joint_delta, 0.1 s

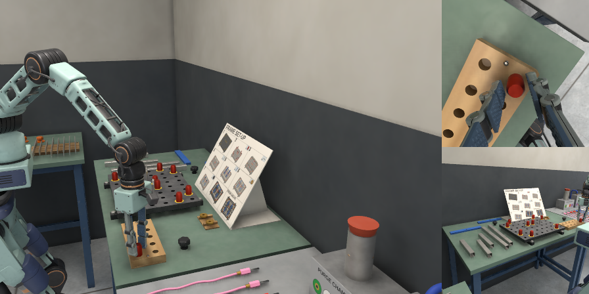R joints 57 53 5 79 -6 47 -3, 379 -476 859, 0 0 -100, -74 -68 0, 34. Torso joints 390. Base. Camera 215 -1489 1454, 37 88 -29, 92 -39 -1

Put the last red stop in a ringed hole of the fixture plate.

R500500500500500500500467
